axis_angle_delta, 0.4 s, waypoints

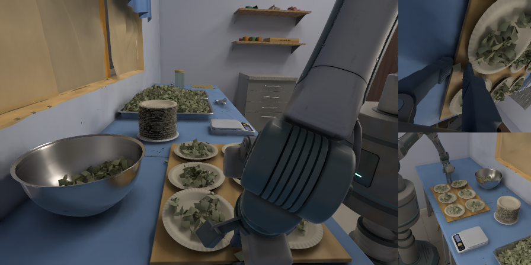R 519 234 28, 0 -48 -88, 0 -88 48, 26. Base. Camera 617 531 342, -6 -94 -33, -100 5 3

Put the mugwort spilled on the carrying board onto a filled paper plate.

position: 0.0 0.5 -0.3; rotation: -1.00 -0.02 -0.01 5.9; gripper: 1.7
base: 0.0 0.0 0.0
